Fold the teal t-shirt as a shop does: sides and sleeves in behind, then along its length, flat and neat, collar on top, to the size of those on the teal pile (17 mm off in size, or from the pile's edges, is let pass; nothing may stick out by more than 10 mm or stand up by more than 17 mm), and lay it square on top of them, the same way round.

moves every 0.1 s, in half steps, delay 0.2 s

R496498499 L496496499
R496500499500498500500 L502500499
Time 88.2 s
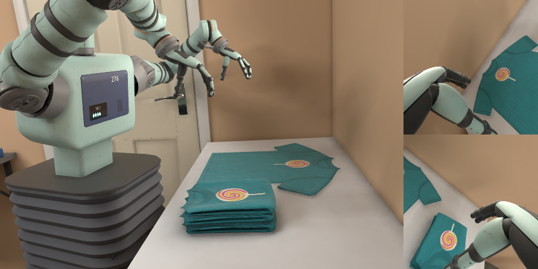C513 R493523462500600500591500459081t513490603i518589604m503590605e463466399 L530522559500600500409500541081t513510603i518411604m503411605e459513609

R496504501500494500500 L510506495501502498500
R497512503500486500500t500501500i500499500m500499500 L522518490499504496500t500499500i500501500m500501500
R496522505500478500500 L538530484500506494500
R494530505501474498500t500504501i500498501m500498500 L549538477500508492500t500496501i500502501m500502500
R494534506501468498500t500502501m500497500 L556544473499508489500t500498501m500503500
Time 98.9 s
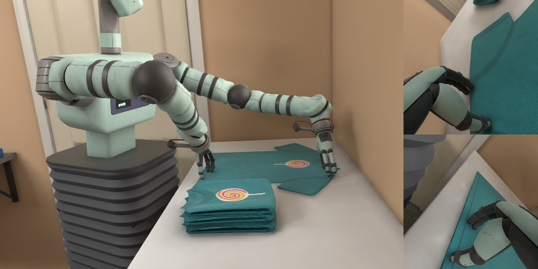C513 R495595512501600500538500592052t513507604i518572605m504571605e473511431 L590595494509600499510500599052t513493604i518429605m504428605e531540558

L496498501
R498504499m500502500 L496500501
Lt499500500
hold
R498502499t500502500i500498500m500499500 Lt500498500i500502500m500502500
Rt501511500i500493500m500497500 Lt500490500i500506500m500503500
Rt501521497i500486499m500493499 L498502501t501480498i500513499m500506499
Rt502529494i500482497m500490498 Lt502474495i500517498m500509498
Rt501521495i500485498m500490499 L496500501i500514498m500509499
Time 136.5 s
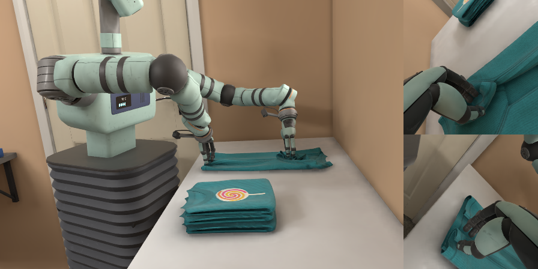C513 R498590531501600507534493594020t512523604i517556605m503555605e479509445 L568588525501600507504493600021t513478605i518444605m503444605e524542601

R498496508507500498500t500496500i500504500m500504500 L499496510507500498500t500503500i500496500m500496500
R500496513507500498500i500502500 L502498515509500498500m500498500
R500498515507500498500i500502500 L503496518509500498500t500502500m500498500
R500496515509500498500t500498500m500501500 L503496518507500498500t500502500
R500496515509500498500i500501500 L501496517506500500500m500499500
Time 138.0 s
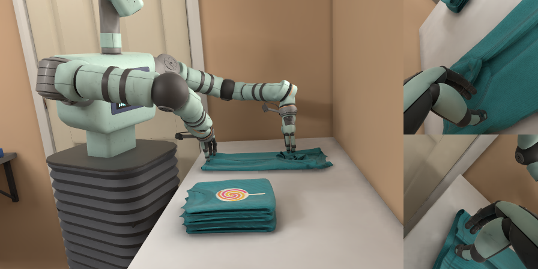C513 R500590542504598520534480592030t512518604i518561605m503560605e479519447 L572588539504598520504479598030t513482604i518440605m503439605e524537606

hold
R496490499 L496492499502500501500
R496482499 L498486499
R496472499500502500500 L499478498502500499500
R496462499499504502500 L499470498504500499500
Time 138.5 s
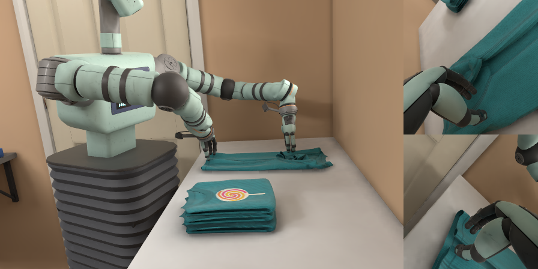C513 R500588542504598520534480592030t512518604i518561605m503560605e479518447 L572587539504598521504478598030t513482604i518440605m503439605e524536605

R497454497497508503500 L500464494506500500500
R500450494495512503500 L502462492506500500500
R500452487495514503500 L502464488504500499500
R501460484494514505500 L500470485504500499500
R500472485497512503500 L500478487
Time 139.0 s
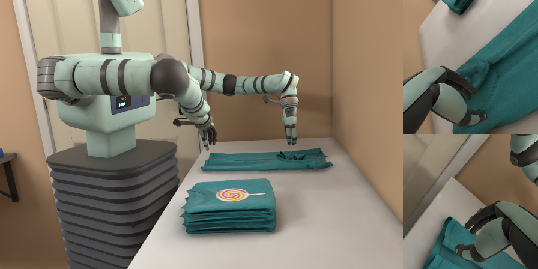C513 R500577541503599517542484589030t512518604i518561605m503560605e479509445 L572578537504596526504474596030t513482604i518440605m503439605e527532604

R498482491498506501500 L498486491
R499490496 L497492497501500498500
hold
L498496499500500500500
hold
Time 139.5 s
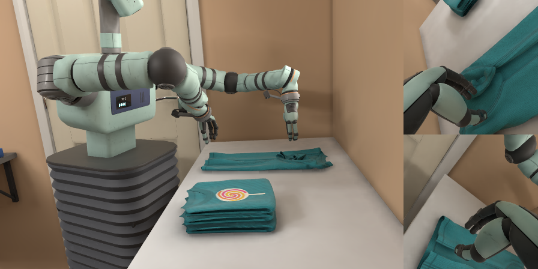C513 R501573538502599514548486587030t512518604i518561605m503560605e479505444 L573575535505596527504472596030t513482604i518440605m503439605e528530602

L496496499
R496496499500502500500 L496496499
L497496497500496500500
L497496497498492499500i500499500
L496496493499486498500
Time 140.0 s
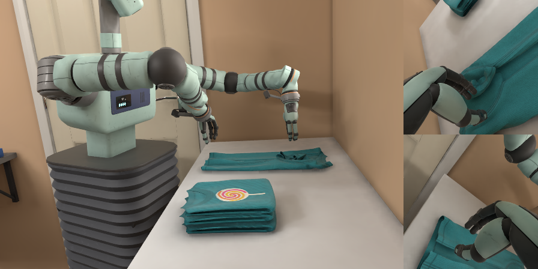C513 R501573538502599514548487586030t512518604i518561605m503560605e479505444 L573575535504596527503472596030t513482604i518440605m503439605e529530602

L497496491499482498500t500501500i500499500m500499500
L495496488497476497500
L494498486495472496500i500499500m500499500
L494498484495472496500t500501500
L494496486495472496500t500501500i500499500m500499500
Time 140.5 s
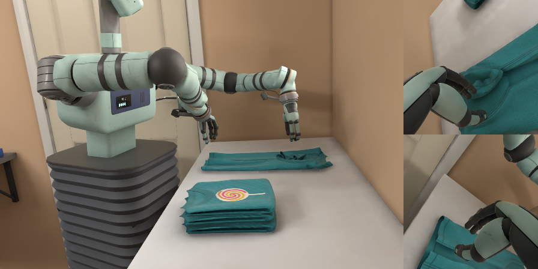C513 R501573538502599514548486587030t512518604i518561605m503560605e479505444 L572575532502597525483475595032t513483604i518439605m503438605e528530603

L494496486495472496500
L494496486497470497500t500501500i500499500m500499500
L494496484497470497500t500501500e500512494
L493496483495472496500t500502500i500499500m500499500
L493498483495472496500t500501500
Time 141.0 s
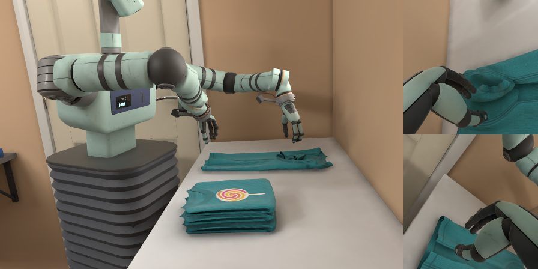C513 R501573538502599514548486587030t512518604i518561605m503560605e479505444 L571575528498598521457480588034t512484604i518437605m503437605e528531603

L494498486495472496500t500501500i500499500m500499500
L494498486495472496500
L493498483497472497500t500501500i500499500m500499500
L493498483497472497500
L493496483497470497500t500502500i500499500m500499500
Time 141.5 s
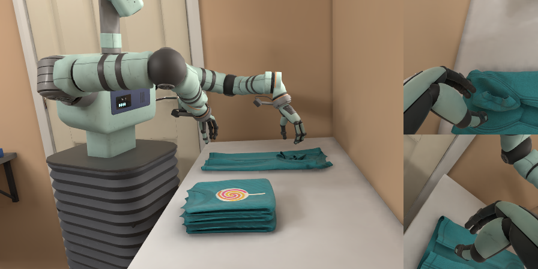C513 R501573538502599514548486587030t512518604i518561605m503560605e479505444 L570576524495599516434485574036t512485604i518436605m503436605e528533602

L493498483495470496500
L493498483495472496500i500499500m500499500
L492498485497472497500
L493500483497472497500i500499500
L493502481496472499500
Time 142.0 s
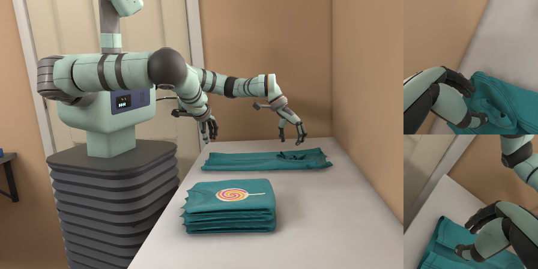C513 R501573538502599514548486587030t512518604i518561605m503560605e479505444 L569576519494599511416490553039t512486604i518435605m503435605e529535598

L493506481496472501500
L491518481495472503500
L491528483495472503500
L495534490495476503500
L497534497498482501500
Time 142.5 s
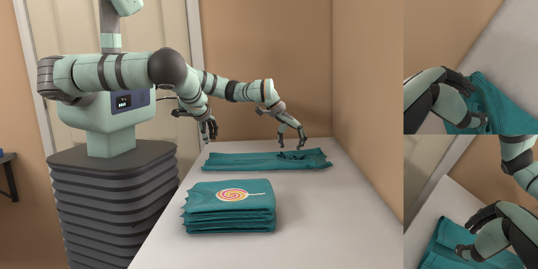C513 R501573538502599514548486587030t512518604i518561605m503560605e479505444 L567581514491600504405490529039t512487604i518435605m503435605e529539591

L496528499500488500500
L498518501500492500500
hold
L499498504
L499498510
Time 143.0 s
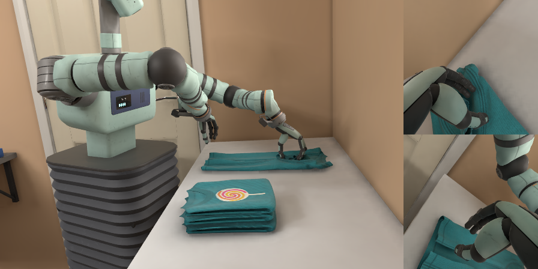C513 R501573538502599514548486587030t512518604i518561605m503560605e479505444 L567588514489599502402489518039t512487604i518435605m503435605e528543590

L500498515
L501498517
L501498519
L501496519
L501498519
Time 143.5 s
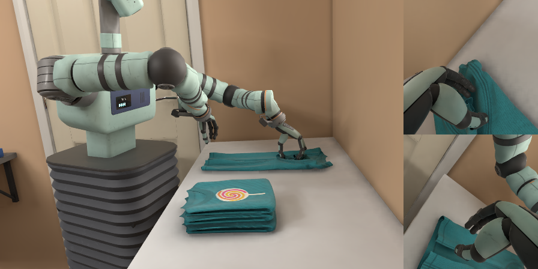C513 R501573538502599514548486587030t512518604i518561605m503560605e479505444 L568588518490599502402489518039t512487604i518435605m503435605e527543593

L501498519
L502496521501498498500
L502496521
L502498520500498500500
L502498520
